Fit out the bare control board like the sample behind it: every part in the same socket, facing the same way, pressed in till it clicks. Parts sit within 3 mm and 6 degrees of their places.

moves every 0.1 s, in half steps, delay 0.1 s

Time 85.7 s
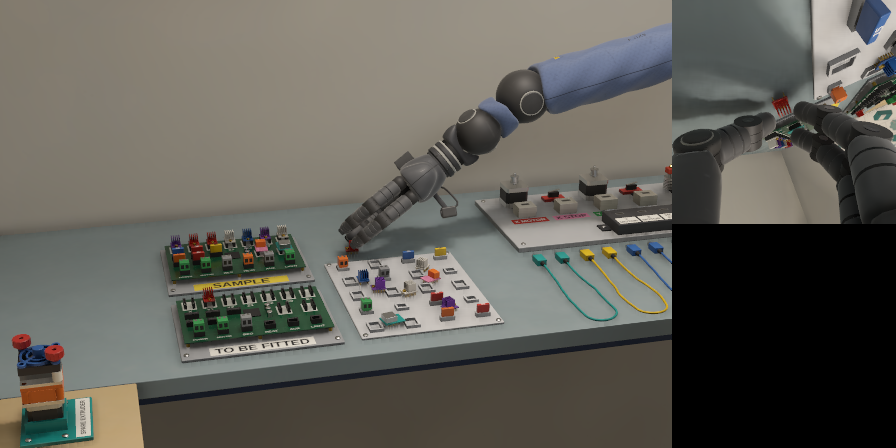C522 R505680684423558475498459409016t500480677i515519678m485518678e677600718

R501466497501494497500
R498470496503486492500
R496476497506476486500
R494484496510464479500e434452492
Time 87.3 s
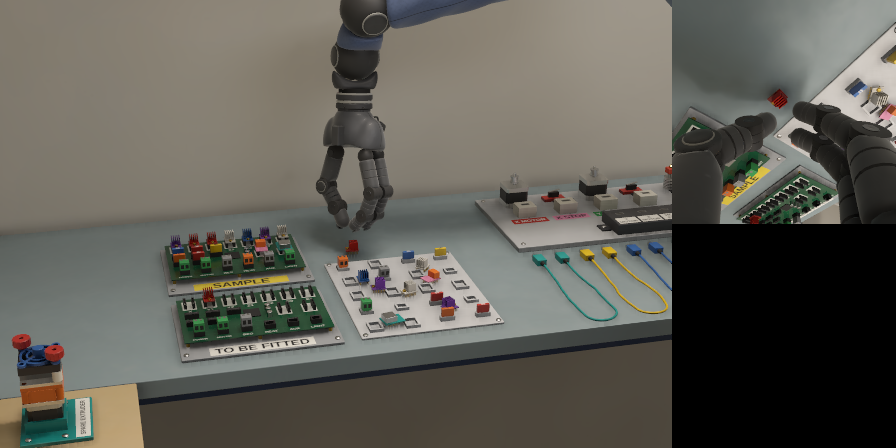C522 R502673681500598482585490448015t500481677i515518678m485518678e610557690

R497498490529458499500e460478464
R500500491522468500500e475502486
R502504495516478501500e486508494
R500504496510488502500
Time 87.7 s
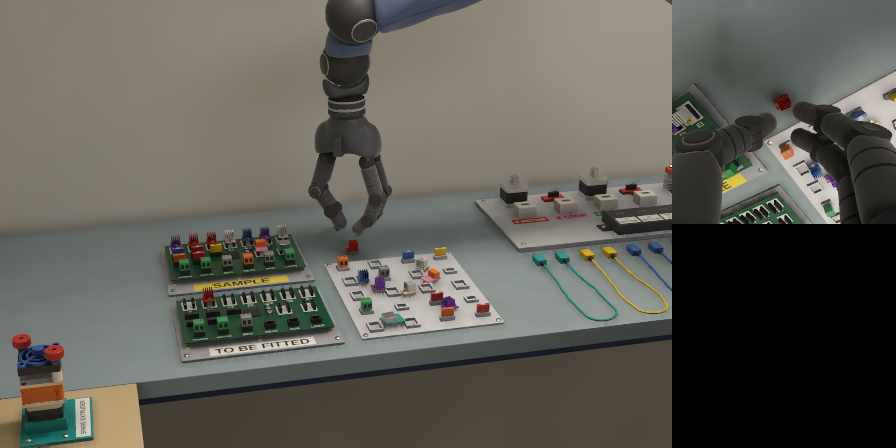C522 R502674680502600499595497469015t500481677i515518678m485518678e606554686

R500504496
R500502496
hold
hold
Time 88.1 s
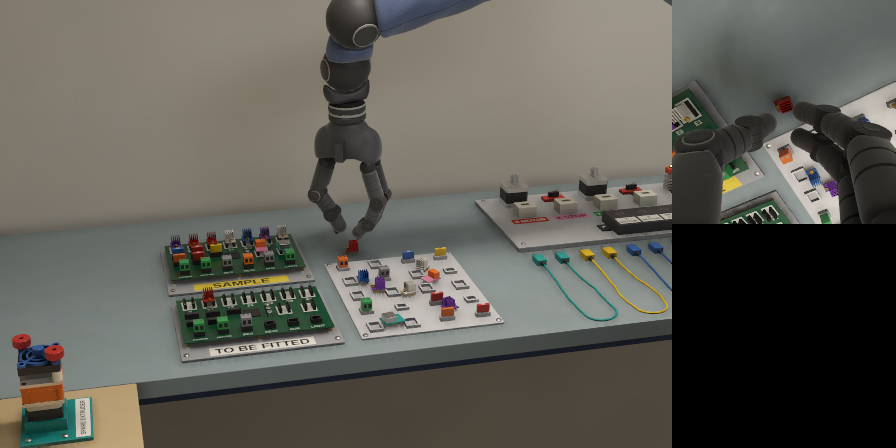C522 R502675680502600500596498471015t500481677i515518678m485518678e605554685

hold
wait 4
R504506498499508498500
R504516498499514498500
R502522499502514499500
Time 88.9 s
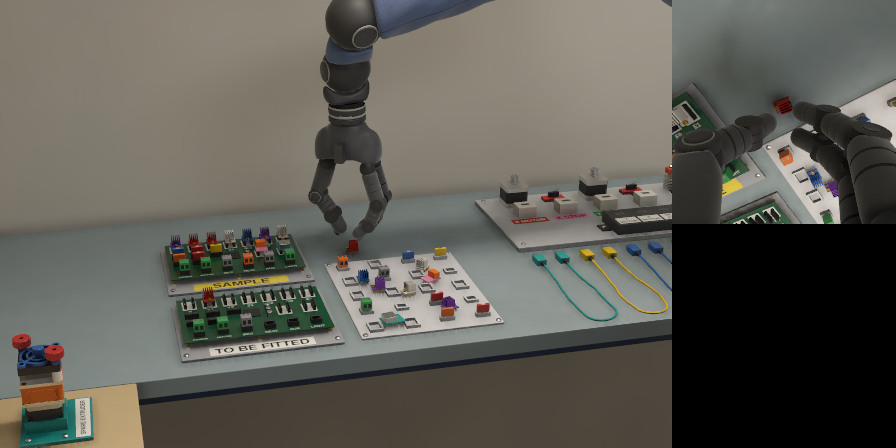C522 R502677680503600500594497466015t500481677i515518678m485518678e605556686

R501520497502508499500
R501516497
R501514497
R501510497
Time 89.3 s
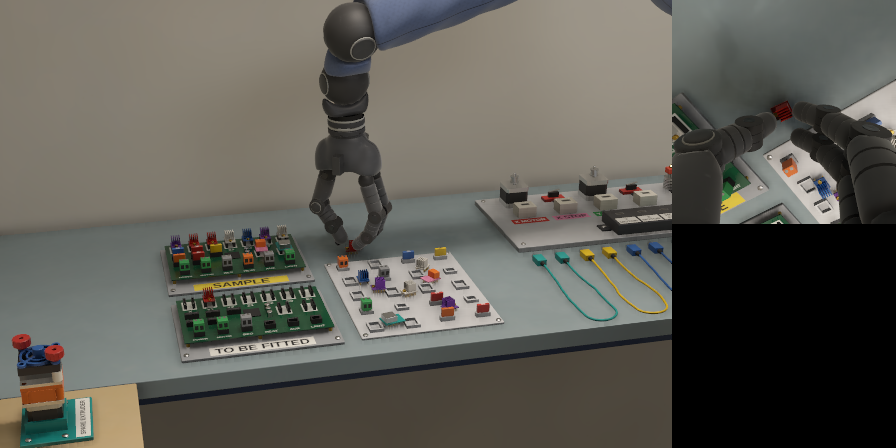C522 R502681680503600500593497463015t500481677i515518678m485518678e604558686

R501506497
hold
hold
Rt500504500i500496500m500496500
Rt500505500i500495500
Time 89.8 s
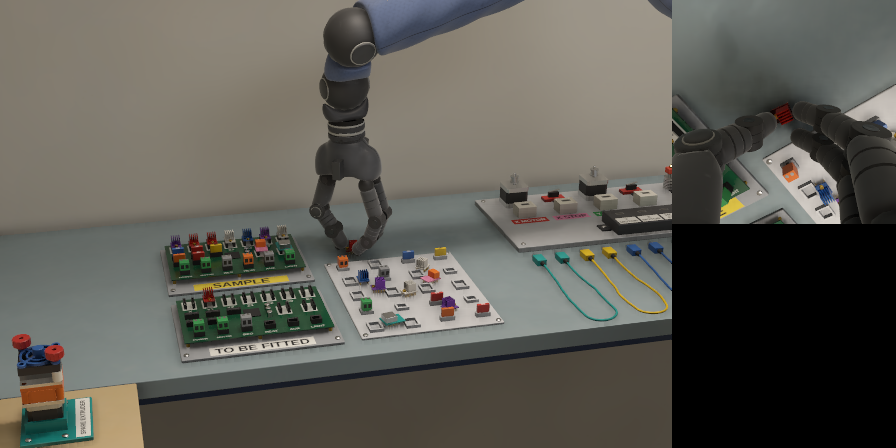C522 R502682680503600500593497463014t500482677i515517678m485518678e603559687

R501498497t500505500i500495500m500496500
Rt500505500i500499500m500496500
Rt500500499m500496500
Rm500496500
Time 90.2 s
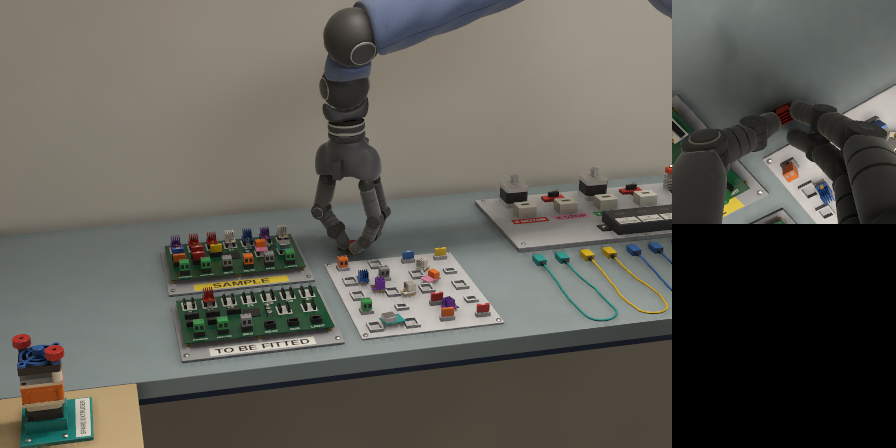C522 R502682680503600500593497463007t500485677i515516679m485513678e603559687

Rm500495500
Rm500495500
Rt500502500i500497499m500500499
Rt500505499i500495498m500499499
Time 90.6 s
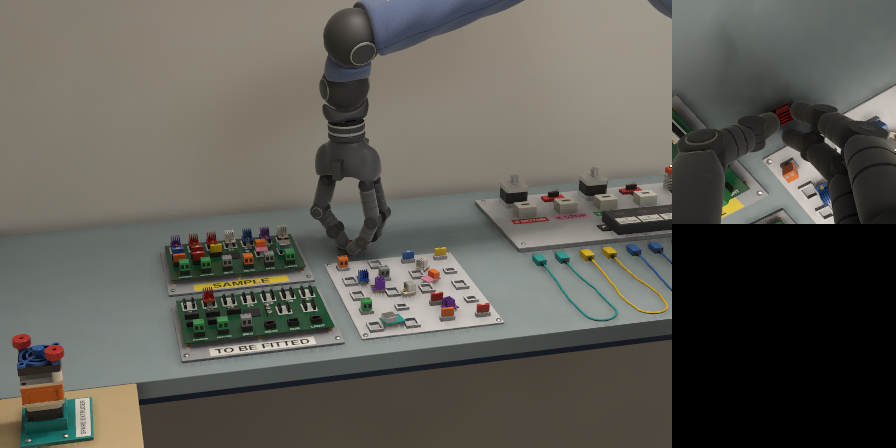C522 R502683680503600500593497463005t500484676i515515679m485508678e603559687

Rt500507497i500493497m500498498
Rt500507497
Ri500493498m500497499
Ri500492498
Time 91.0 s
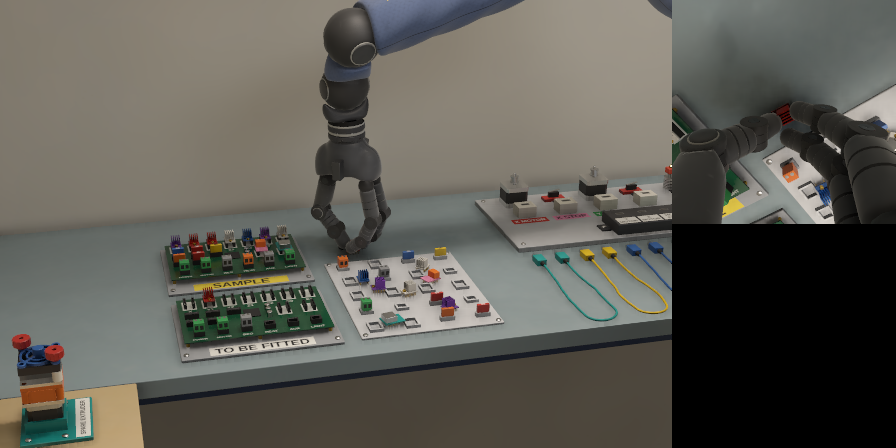C522 R502683680503600500593497463002t500486676i515515678m485506676e603559687

hold
hold
R501484497t500509497i500490496m500497499
R501470497t500519491i500482492m500490495
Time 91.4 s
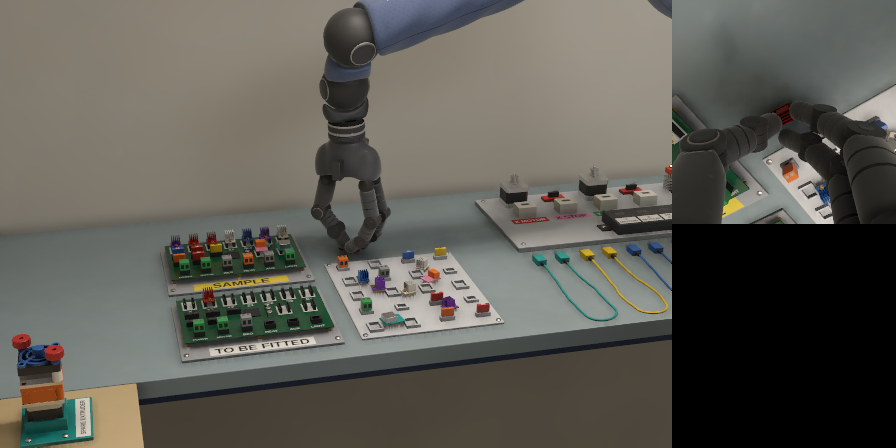C522 R502682680503600500593497463001t500486676i515515679m485505676e604559686

R500460496t500529484i500473487m500482490
R496460491500494500500t500529483i500472486m500484491
R481454476500480500500t500529483i500471486m500486493
R465452457501464497500
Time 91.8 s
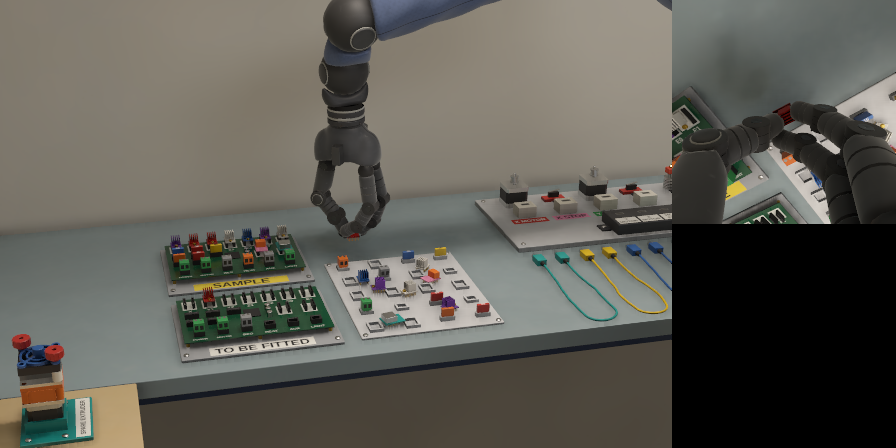C522 R501674678503600500595497469000t500488675i515515678m485498673e603554684

R446464435503446496500e433468433
R431478418503432496500i500470486e419472417
R425488407503424496500e414482411
R423494407504420498500e416492410
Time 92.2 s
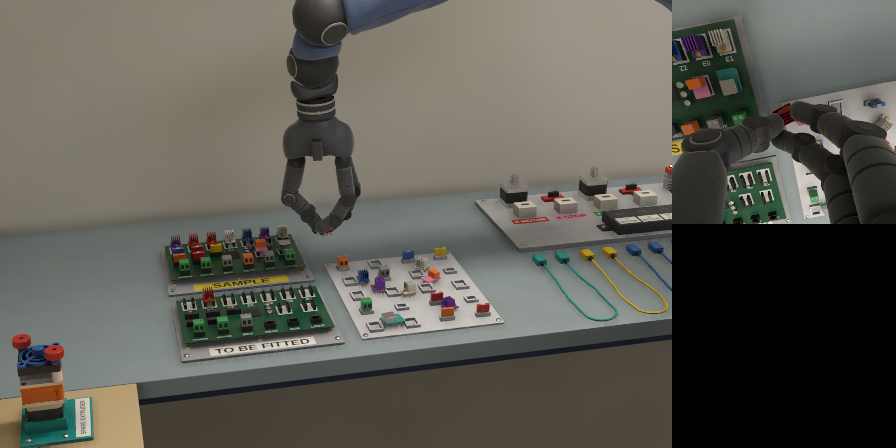C522 R487669662505600504599495514000t500488675i515515678m485497673e588547668

R424498408504420498500e424510422
R425498407504420498500e428512422
R425498407504420500500e432512422
R425498407505420502500e439516425
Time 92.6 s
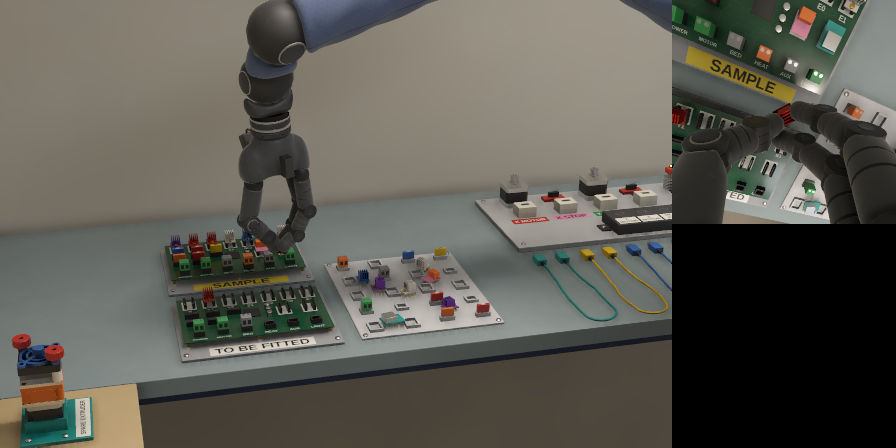C522 R471669644503600509574492566000t500488675i515515678m485497673e574548651

R434504416505430502500e448520434
R444512432503440501500e456528451
R461522452501458502500e466540477
R479528470501476502500e479538493
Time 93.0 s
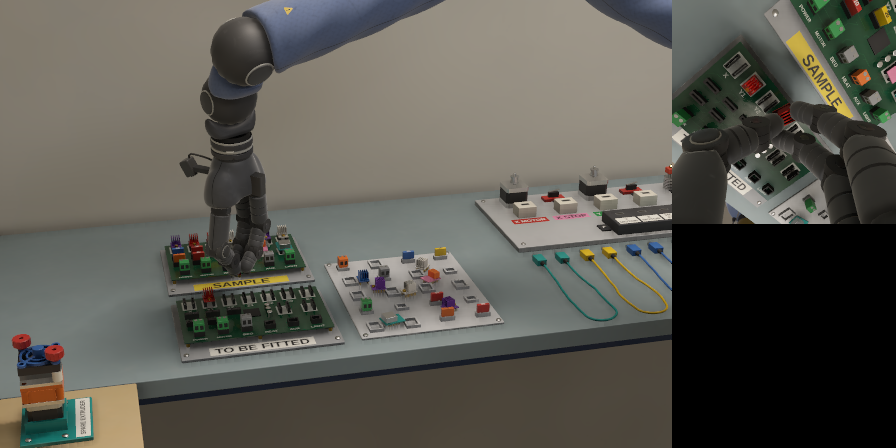C522 R459672629498599512539490591000t500488675i515515678m485497673e565552640

R491520487501488502500e486528498
R497510495e493516499
hold
hold
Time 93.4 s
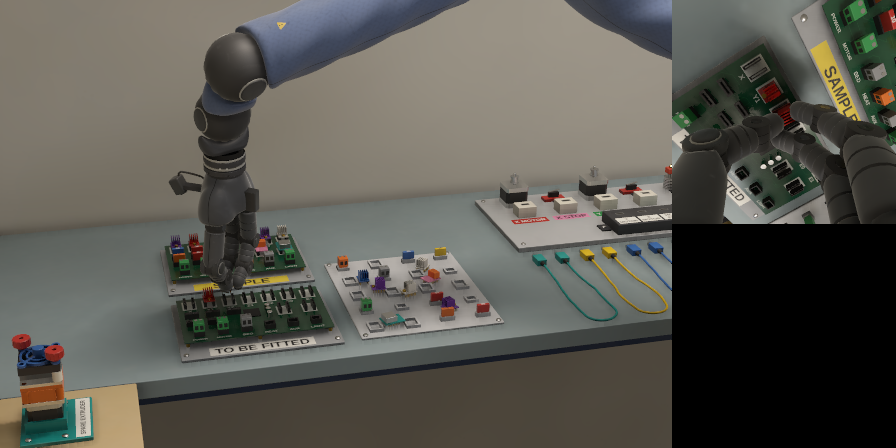C522 R458675628497599512534490593000t500488675i515515678m485497673e563555640

R501496497
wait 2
R504500498499498498500
R505502497496496497500
R505504497497496499500
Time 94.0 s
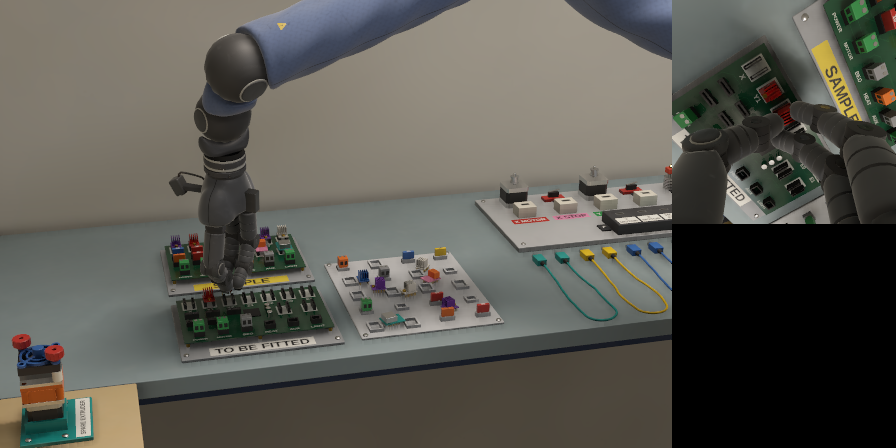C522 R458676627498599511533490594000t500488675i515515678m485497673e563555640

R504504498
R504504498
R504506498
R504508498496500497500
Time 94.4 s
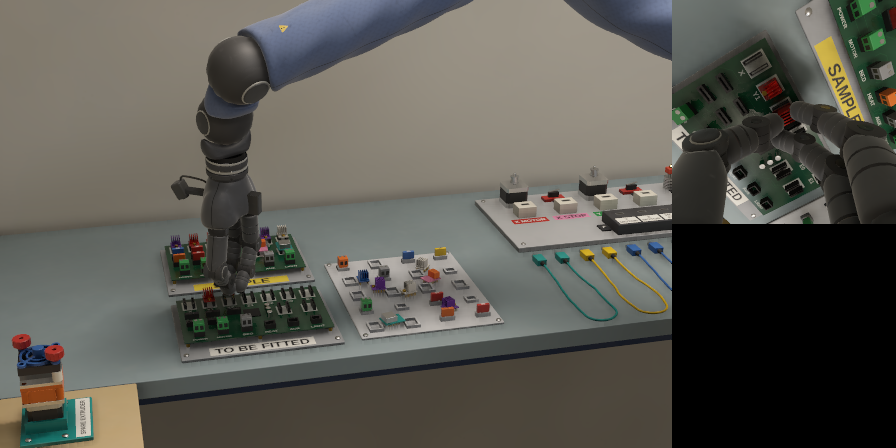C522 R459677628498599510532491594000t500488675i515515678m485497673e564556641

R502512499494500496500
R500510500495500498500
hold
hold
